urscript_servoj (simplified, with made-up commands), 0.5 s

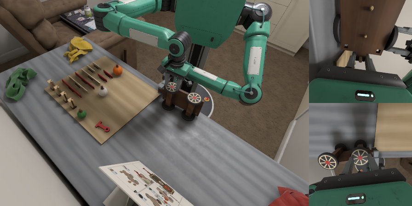R joints 93 25 -86 102 -87 94 -90, 546 -40 149, 0 1 -100, -21 -98 -1, 44. L joints 55 13 -100 115 -38 -89 0, 516 -96 67, 96 -27 0, 0 -1 100, 28. Torso joints 553. Camera 1125 46 724, -61 -17 -78, -34 94 6
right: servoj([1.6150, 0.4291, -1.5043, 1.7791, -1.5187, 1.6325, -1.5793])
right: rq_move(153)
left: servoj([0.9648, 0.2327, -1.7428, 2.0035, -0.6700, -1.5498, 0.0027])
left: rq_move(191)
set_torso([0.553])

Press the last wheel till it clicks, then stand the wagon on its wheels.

right: servoj([1.5905, 0.4290, -1.5207, 1.7766, -1.5429, 1.6120, -1.5839])
left: servoj([0.9682, 0.2332, -1.7428, 2.0001, -0.6658, -1.5466, -0.0027])
left: rq_move(255)
